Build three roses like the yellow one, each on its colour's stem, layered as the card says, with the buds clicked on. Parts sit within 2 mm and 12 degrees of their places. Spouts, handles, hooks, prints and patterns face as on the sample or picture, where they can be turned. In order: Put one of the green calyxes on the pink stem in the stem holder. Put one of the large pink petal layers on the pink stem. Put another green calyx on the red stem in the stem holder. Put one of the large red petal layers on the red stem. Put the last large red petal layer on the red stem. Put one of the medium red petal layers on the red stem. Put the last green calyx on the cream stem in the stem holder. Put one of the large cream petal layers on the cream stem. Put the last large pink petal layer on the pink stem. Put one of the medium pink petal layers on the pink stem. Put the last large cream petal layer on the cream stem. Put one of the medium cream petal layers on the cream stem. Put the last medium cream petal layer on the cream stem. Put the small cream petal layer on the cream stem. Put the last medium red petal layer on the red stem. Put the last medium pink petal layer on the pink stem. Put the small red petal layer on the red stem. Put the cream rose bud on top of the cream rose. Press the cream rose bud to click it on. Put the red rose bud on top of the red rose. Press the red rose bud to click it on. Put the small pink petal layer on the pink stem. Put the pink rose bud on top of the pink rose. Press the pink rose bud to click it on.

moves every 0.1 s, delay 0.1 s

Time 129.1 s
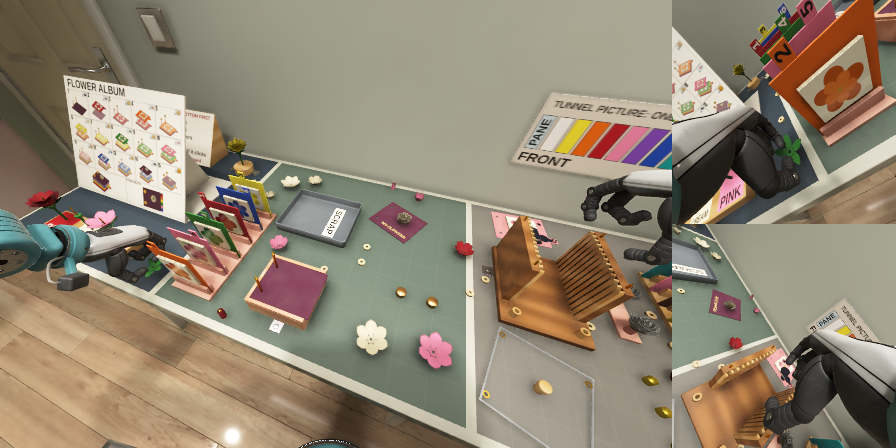C546 R600566307500600500497500600038t515511614i515583615m506544574e634545224 L406605320500600500474500403006t517469606i518439608m506457570e366534237 E511546

Li500500501
Li500501500m500500501
L499499501500499500500i500500499
L495492503500496500500t500501500m500500501
L489482506500493501500
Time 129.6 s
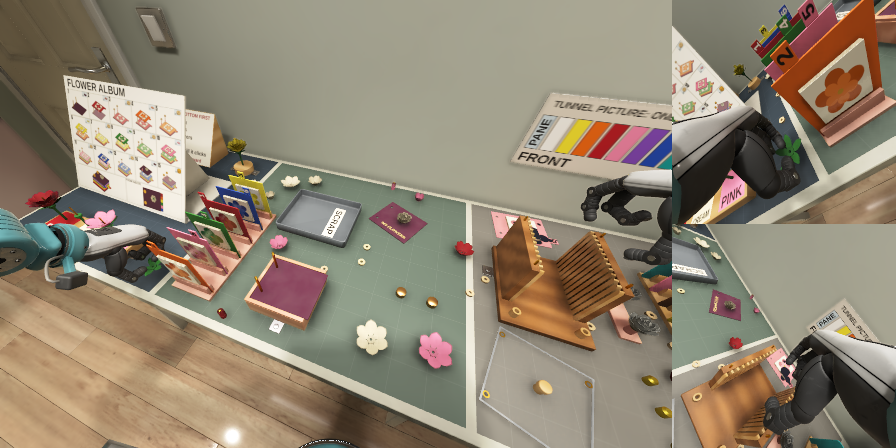C546 R600566307500600500497500600038t515511614i515583615m506544574e634545224 L406605320500600500475500403006t517469606i518439608m506457572e366534237 E511546

L481469509500488501500
L476460513501484502500t500499500i500501500
L473457514501482502500i500502500m500500499
L471459514500482502500e500504505
L471468515499481502500m500499498
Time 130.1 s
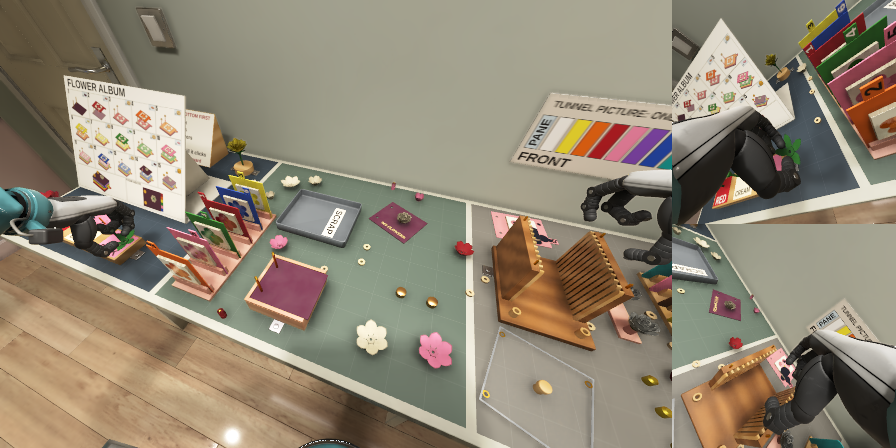C546 R600566307500600500497500600038t515511614i515583615m506544574e634545224 L395589325498600500498500400007t517470606i518439608m506457572e366532235 E511546

L471479515500481503500t500499500
L471489515500481503500i500499500
L471495515499482503500i500498500m500500501
L471498515499482503500i500501500
L471499515499481503500i500499500m500500502
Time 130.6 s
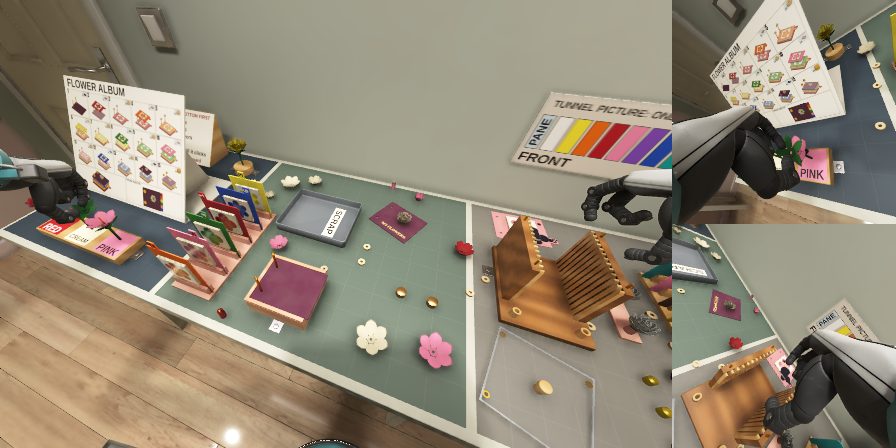C546 R600566307500600500497500600038t515511614i515583615m506544574e634545224 L380578333494600497531499405006t517469606i518439608m506456570e366534242 E511546

L471500515500481503500
L471501515499482502500
L471502515499482502500
L472503514499482502500m500500501
L475506512499484502500
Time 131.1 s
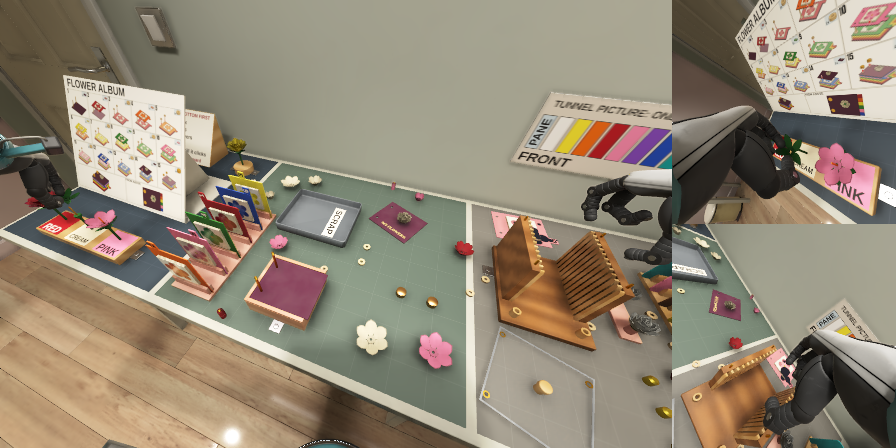C546 R600566307500600500497500600038t515511614i515583615m506544574e634545224 L364578341492599493562499421006t517469606i518438608m506456572e368537253 E511546

L479507510499487502500
L485507508499490502500
L490506506500493502500
L495504503500497501500
hold
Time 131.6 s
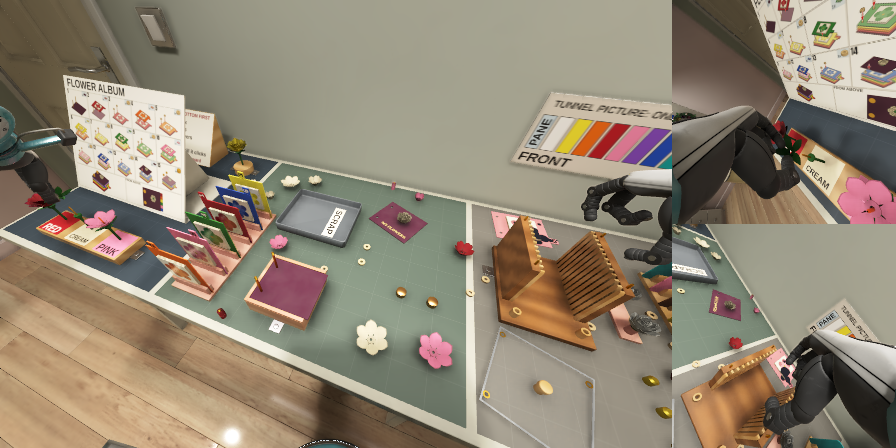C546 R600566307500600500497500600038t515511614i515583615m506544574e634545224 L354581346492599489578500437006t517469606i518438608m506456573e370540262 E511546

hold
hold
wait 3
L500507500499500496500
L500514500497500492500
L499515501496500491500
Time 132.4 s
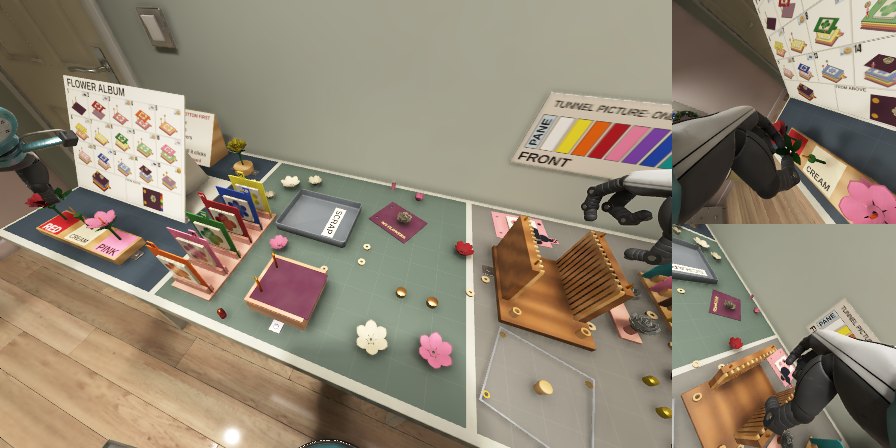C546 R600566307500600500497500600038t515511614i515583615m506544574e634545224 L354584346495599488578496437006t517469606i518438608m506456573e370540263 E511546

L499513501497500492500
L498509500498500495500
L498506500
L499504500
L500505500
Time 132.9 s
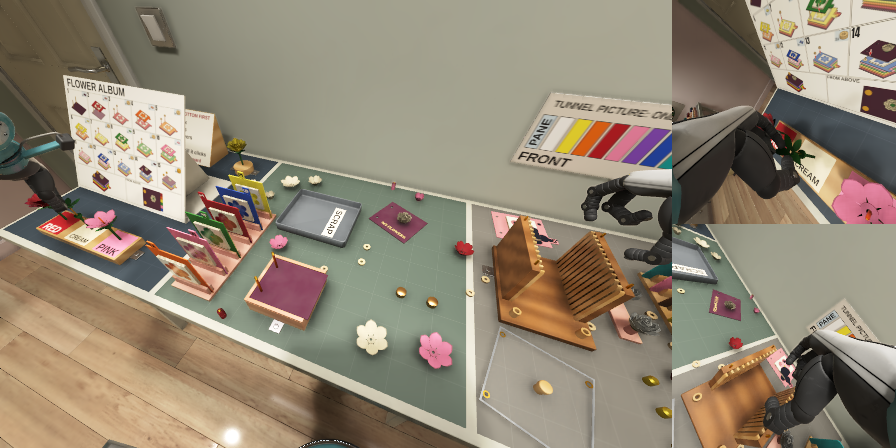C546 R600566307500600500497500600038t515511614i515583615m506544574e634545224 L353589346505599484577486438006t517469606i518438608m506456573e371541265 E511546

L500506500
L500507500
L500508500
L500508500
L500507500
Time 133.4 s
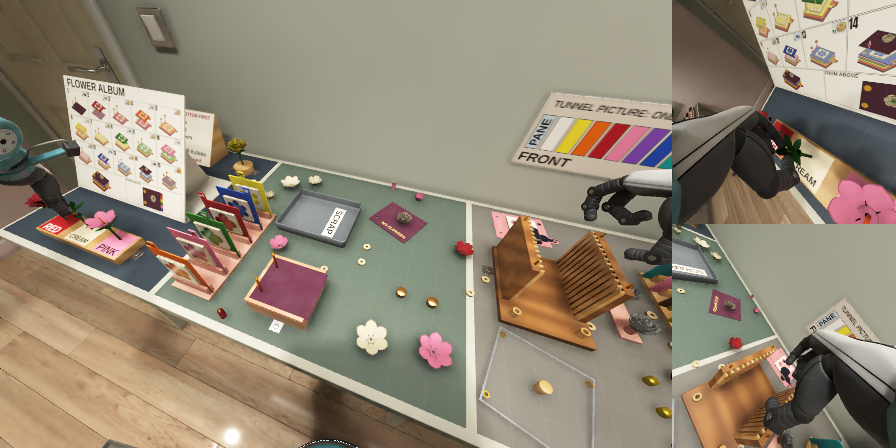C546 R600566307500600500497500600038t515511614i515583615m506544574e634545224 L353592346504599484577486438006t517469606i518438608m506456573e371541265 E511546

L500507500
hold
hold
Li500502500
Li499500500
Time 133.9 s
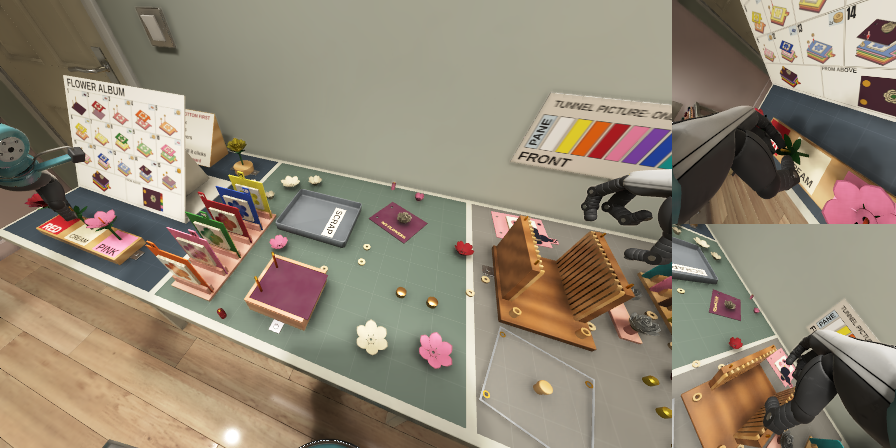C546 R600566307500600500497500600038t515511614i515583615m506544574e634545224 L353595346505599484577487438006t517469606i518438608m506456573e371542265 E511546

hold
Li500502500
Li500499500
hold
Li500502500
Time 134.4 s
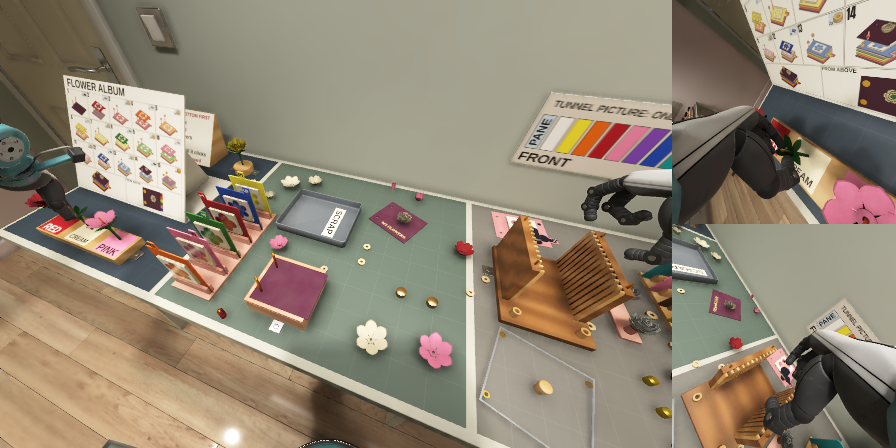C546 R600566307500600500497500600038t515511614i515583615m506544574e634545224 L353595346505599484577487438006t517469606i518438608m506456573e371542265 E511546

Lt500501500i500501500
Lt500505501i499496500m500500501
Lt500509501i499489500
Lt499510501i498488500
Lt499508501m500500501
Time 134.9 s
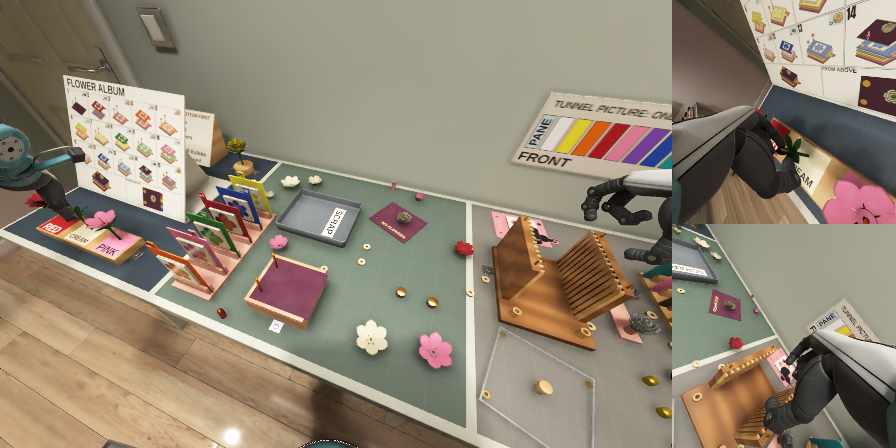C546 R600566307500600500497500600038t515511614i515583615m506544574e634545224 L353595346505599484577487438012t517473607i517434608m506456573e371542265 E511546

Lt499504499
Li500499499
Lt500500499
hold
hold
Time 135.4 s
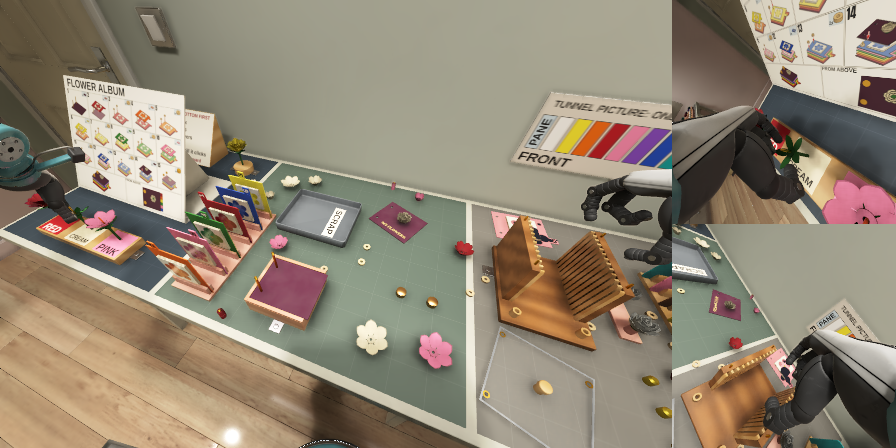C546 R600566307500600500497500600038t515511614i515583615m506544574e634545224 L353595346505599484577487438024t516480606i516426607m506456574e371542265 E511546

hold
L500499500
L500498500
L500496500
L500494500
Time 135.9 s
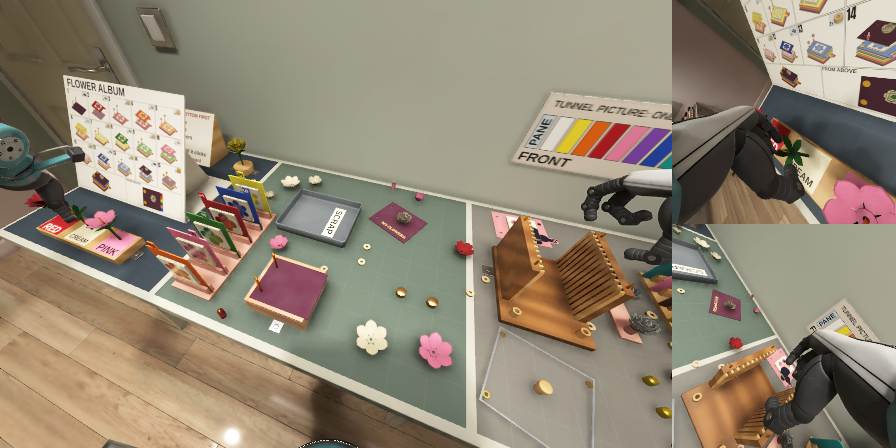C546 R600566307500600500497500600038t515511614i515583615m506544574e634545224 L353594346505599484577486438024t516480607i516426607m506456574e371542265 E511546

L500492500
L500490500
L500488500
L500486500
L500486500
